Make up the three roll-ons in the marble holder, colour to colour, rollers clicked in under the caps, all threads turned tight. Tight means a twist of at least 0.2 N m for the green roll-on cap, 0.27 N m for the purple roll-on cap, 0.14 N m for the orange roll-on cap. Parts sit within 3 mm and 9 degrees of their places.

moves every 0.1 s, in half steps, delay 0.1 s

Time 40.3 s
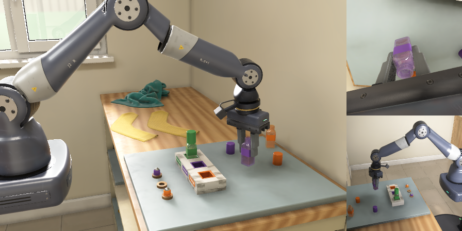C518 R544598467507599508423500564030e467492454

R392494523500402500500
R396498519498406500500
R410506515500416500500
R428510514500432502500
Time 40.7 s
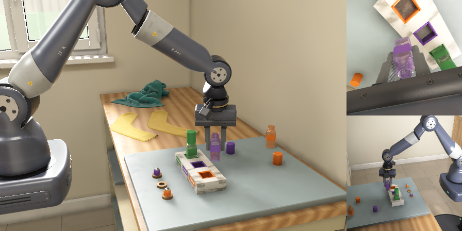C518 R521597471501599510400501497030e457482455

R460508506500462502500
hold
R498500498500498500500
hold
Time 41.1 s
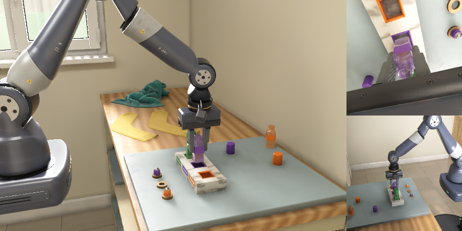C518 R514598472497599510404500474030e456481456

hold
R500506500
R500516500
R500520500
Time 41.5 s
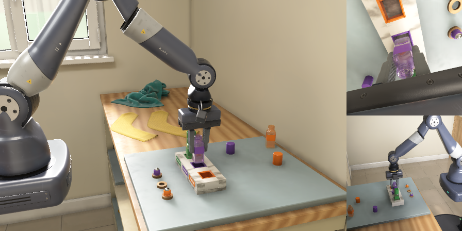C518 R514599472497599510404500473030e456482456

R500518500
R498510498
hold
hold
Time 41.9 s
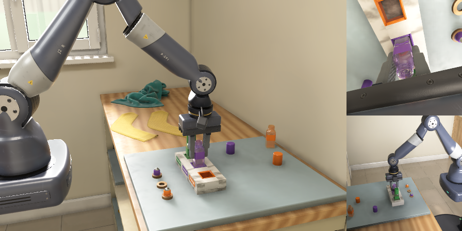C518 R514603472497599510404500473030e458483456

hold
R500500500
R500506500
R498510500
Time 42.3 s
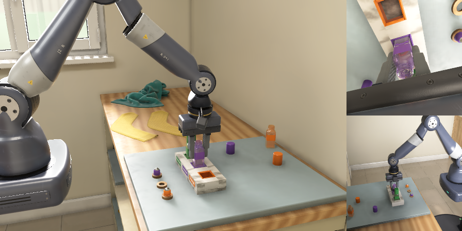C518 R514603473497599510404500473030e459484456

R498510498
R498510498
R498510500
R498508500
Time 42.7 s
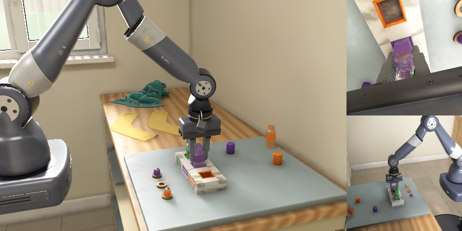C518 R514606472497599510404500473030e460485456

R500508498
R500510498
R498498500
hold
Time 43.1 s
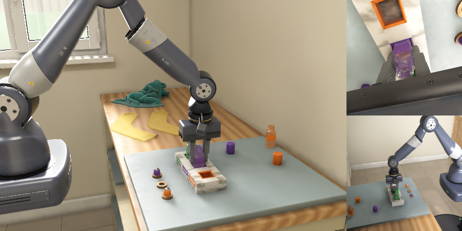C518 R514607472497599511404500473030e460486456

hold
hold
R500498498
hold
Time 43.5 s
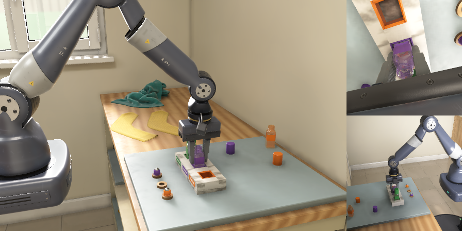C518 R514607473497599510404500473030e460486456

R500498498500500500513
hold
R498498500
hold
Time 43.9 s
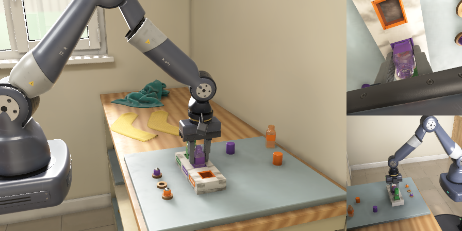C518 R514607472497599510404500473043e460486456

R498496500
R498474498
R498448498
R494420498498496498500
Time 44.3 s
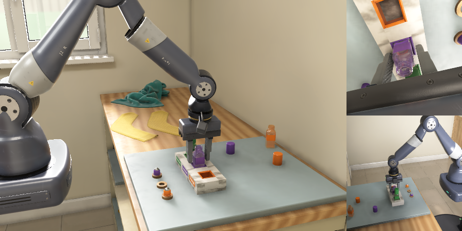C518 R514603472497599510404500473043e457483456

R486406498498494498491
R462424498496492500500
R438460496494490500500
R418504496494488498500
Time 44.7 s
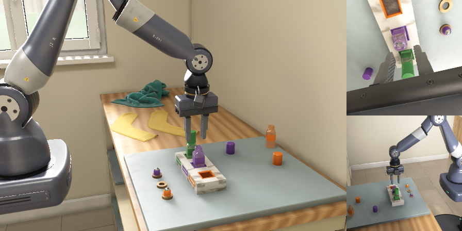C518 R509587472498600508405500469034e445473455

R406536495494488498500
R408560493492488498500
R420572494494488498500
R444568496496488498500
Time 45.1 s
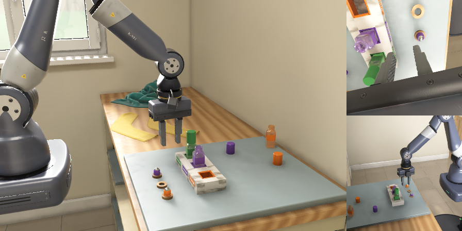C518 R490596471500600502408501460034e440471457

R466554498496492498500
R486530500
hold
hold
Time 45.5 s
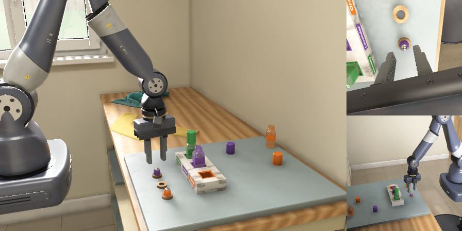C518 R483606471501600500410501456034e443473459

R498498498
R498502498
R500520500
R500538504
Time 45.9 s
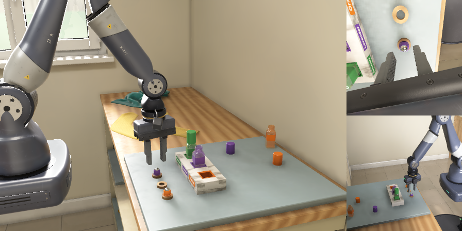C518 R483606470501600500410501456034e444473459

R500542504
R500534500
R500522498
R500514498500500500466
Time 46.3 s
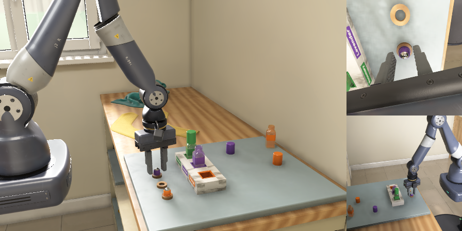C518 R483615471500600500410500456034e450478461

hold
hold
R498498500
R498494500500498500500
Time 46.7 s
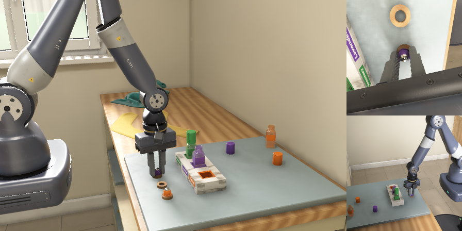C518 R483616471500600500410500456020e452479461

R504466500500494500500
R516434500500488500500
R542410498500482500500
R568402498500478500500
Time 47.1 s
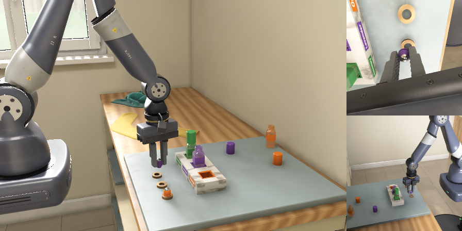C518 R488604471500600500415500448020e444474459

R594412501500476500500
R606432501500476500500
R596462501500482500500
R576486500500486500500
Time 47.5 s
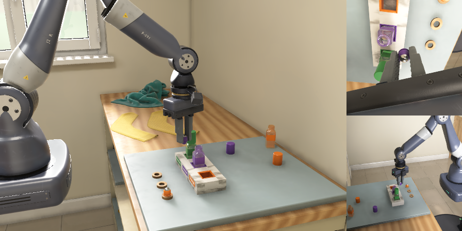C518 R507589472500600500423500436020e444473457

R542498500
hold
hold
hold
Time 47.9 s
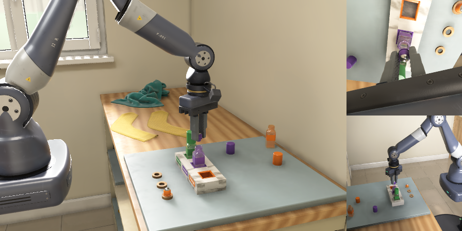C518 R514589472500600500426500432020e450477457

R500508498
R500518498
R500522498500498500500
R498520498
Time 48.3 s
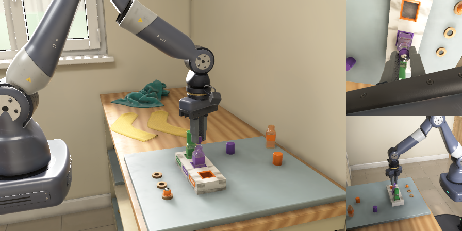C518 R515592472500600500427500432020e452478457

R498518498
R498518498
R498514500
R498512498
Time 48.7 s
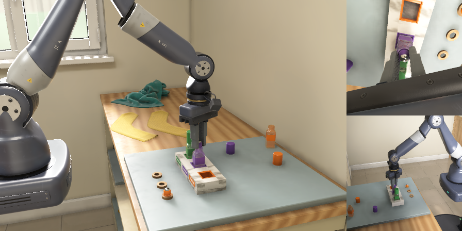C518 R514595472500600500427500432020e453480458

R498512498
hold
hold
R498506498
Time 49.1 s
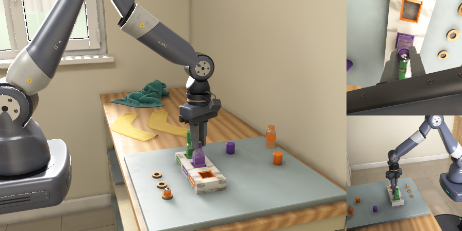C518 R514595472500600500427500432020e453480458

R498500498500500500512
R498498498
hold
hold
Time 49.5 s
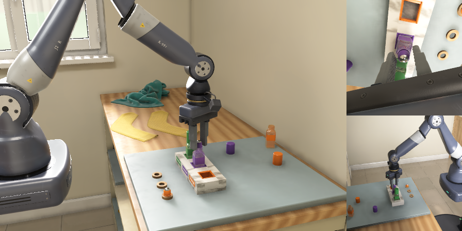C518 R514595472500600500427500432032e453480458

R500494500500500500512
R500472500
R500452502
R510452516500496500500
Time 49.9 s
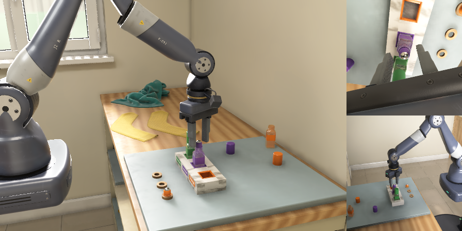C518 R515591472500600500427500432044e452479458

R526470534500490500500
R548496560500484500500
R564518582500478500500
R571534590500476500500
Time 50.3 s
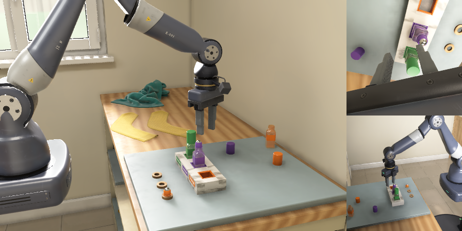C518 R522587482500600500433500425044e453480461

R571542590500476500500
R569548588502476498500
R566550584502476498500
R552546566502480498500
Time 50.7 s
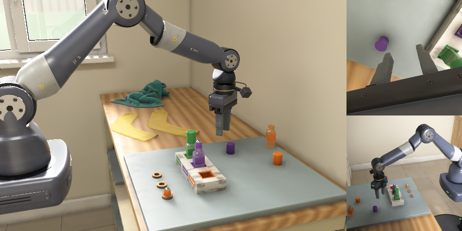C518 R538597502500600500448500414044e466497472

R538540548500486498500
R520522524500492498500
hold
hold
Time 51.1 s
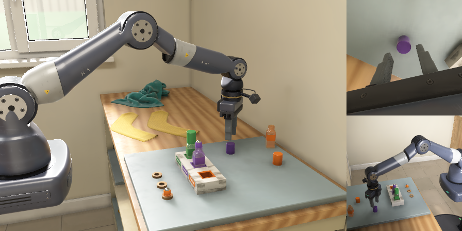C518 R544604511500600499456500410044e473512479

R498498498
R498500498
R498512500502500500500
R500526500
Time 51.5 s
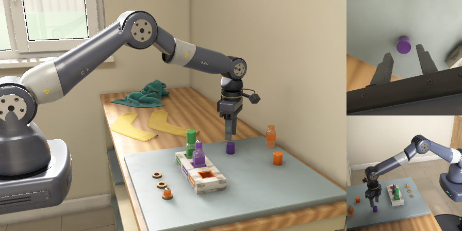C518 R544605511500600500456500410044e473512479

R500534498
R500530498
R498530498
R498530498
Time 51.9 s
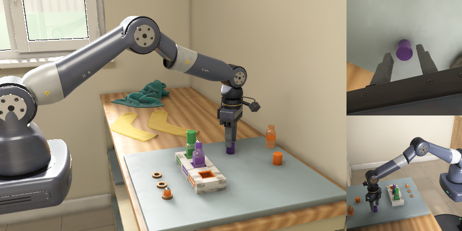C518 R545611511500600500456500410044e475515479

R498522498
R500512498500500500460
R498506498500500500460
R498500498500500500460
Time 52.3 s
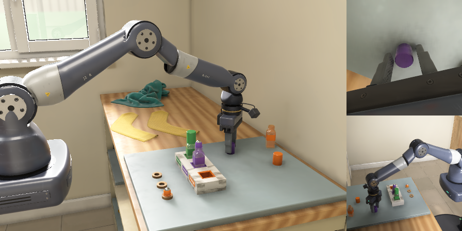C518 R545616511500600500456500410034e476518480

R498496498500500500466
hold
hold
R498496498
R494476492500496500500
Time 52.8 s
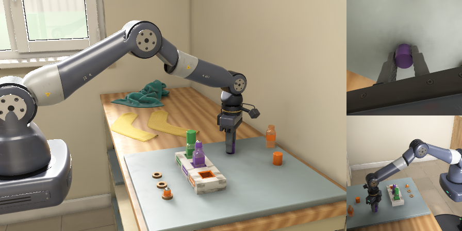C518 R544615510500600500456500410028e476518480

R486450482500488500500
R470430464500482500500
R454420444500478500500
R444422430500476500500
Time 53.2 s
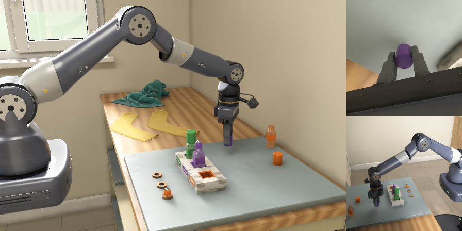C518 R539602503500600500468500405028e470503475

R438430426500474500500
R436438422500474502500
R434444418500476502500
R432452416500476500500
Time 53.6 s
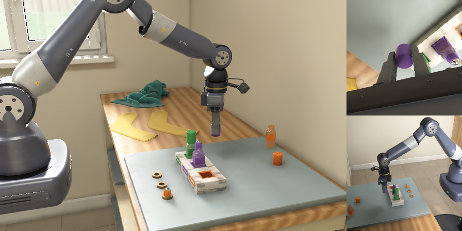C518 R526589487500600501486501401028e457484464

R434462418498476500500
R448484436498480500500
R464504456498486502500
R482508478
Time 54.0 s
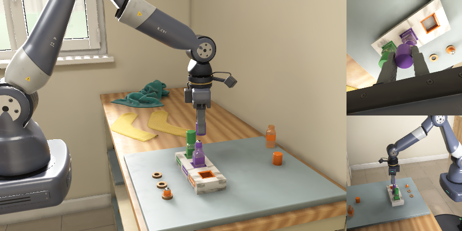C518 R515584473501600501500501400028e449476458

R494502492500498500500
hold
hold
R500508500
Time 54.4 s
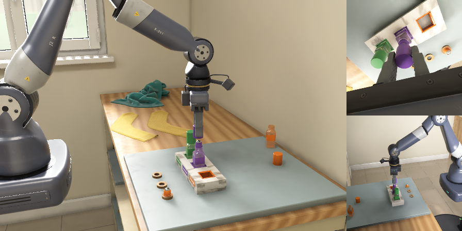C518 R514585472500600500502500400028e448476457

R502518502
R502526500
R500528500
R498526498
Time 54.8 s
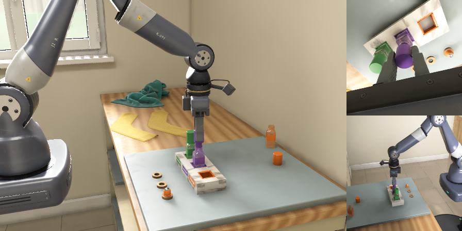C518 R514590472500600500502500400028e451478457

R498520500
R498514498
R498510498500508500500
R498504498500550500500
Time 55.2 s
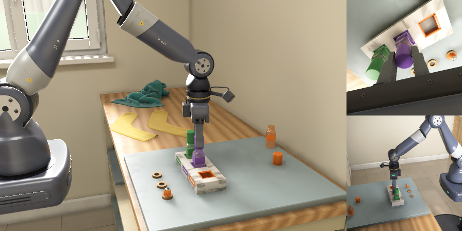C518 R514594472500600500501500400028e452479458

R500502500500594500500
R500502500500616500500
R500502500500620500500
R498502498500620500500
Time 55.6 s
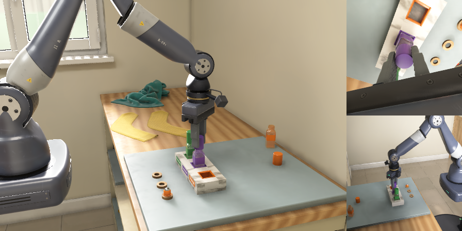C518 R514594472500600500429500429028e453479458

R498502498502622500500
R498502498502622500500
R498502500500620502500
R498502500500620502500
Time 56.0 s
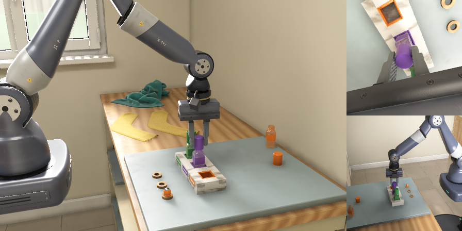C518 R514594472500600500401500511028e453479458

R498502500500620500500
R498502498502622500500
R498502498502622500500
R498500500502620500500
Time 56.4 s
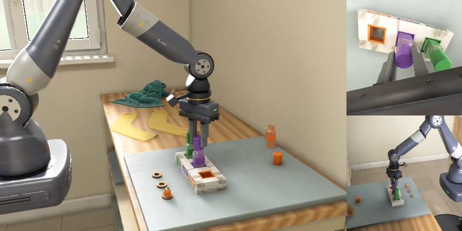C518 R514594472500600500438500578028e453479458

R498500500500620500500
R498500500502620500500
R500500500502620500500
R500500500502618500500
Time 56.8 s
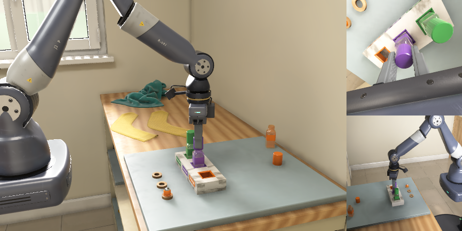C518 R514594472500600500533500595028e453479458

R500500500502620500500
R500500500502620500500
R500500500502618500500
R500500500500618498500
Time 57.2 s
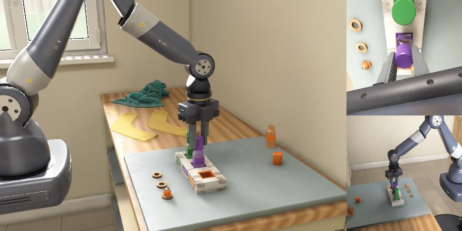C518 R514594472499600500590501544028e453479458

R500500500500620498500
R500500500502618498500
R500500500502618498500
R500500500500606500500
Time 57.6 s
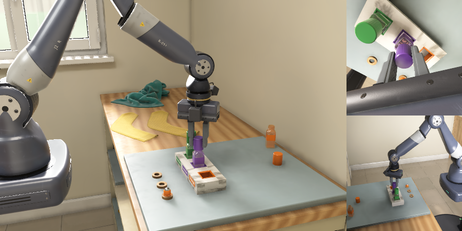C518 R514594472500600500590500457028e453479458

R500500500500590500500
R500500500500570498500
R500500498500548498510
R500500498502526498509
